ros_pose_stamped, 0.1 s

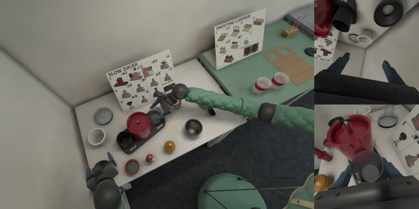R 803 150 114, 18 73 -65, 97 -24 0, 78. L 706 517 259, 77 2 -64, -2 100 0, 91. Base. Camera 454 346 972, 40 -25 -88, -61 -79 -5
right_pose: {position: {x: 0.8034, y: 0.1498, z: 0.1144}, orientation: {x: -0.717, y: -0.560, z: -0.327, w: 0.256}}
right_gripper: {position: 0.0783}
left_pose: {position: {x: 0.7061, y: 0.5170, z: 0.2593}, orientation: {x: -0.009, y: 0.905, z: 0.004, w: 0.424}}
left_gripper: {position: 0.0912}
base: {forward: 0.0000, left: 0.0000, turn_left: 0.000}

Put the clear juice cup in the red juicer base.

right_pose: {position: {x: 0.8044, y: 0.1507, z: 0.1087}, orientation: {x: -0.717, y: -0.560, z: -0.327, w: 0.256}}
right_gripper: {position: 0.0742}
left_pose: {position: {x: 0.7064, y: 0.5177, z: 0.2586}, orientation: {x: -0.010, y: 0.906, z: 0.004, w: 0.424}}
